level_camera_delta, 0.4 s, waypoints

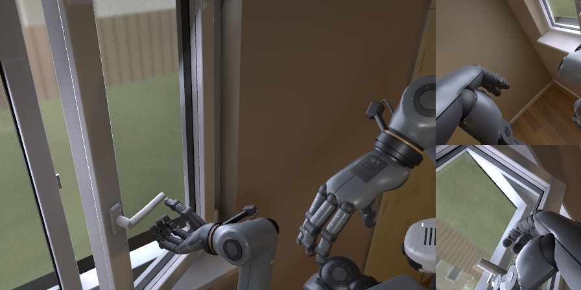R -114 579 718, -75 -30 59, -27 95 14, 45, tips 17 15 124, 26 77 125, 6 77 124, -15 78 121. L 185 409 466, 0 100 0, 91 0 42, 96, tips 17 13 122, 29 -106 124, 6 -107 125, -18 -107 121. Camera 2280, 0 49 87, 100 0 0

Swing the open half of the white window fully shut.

R477488517500500500485t500507500i499490500m500492500r500492500 L499500501
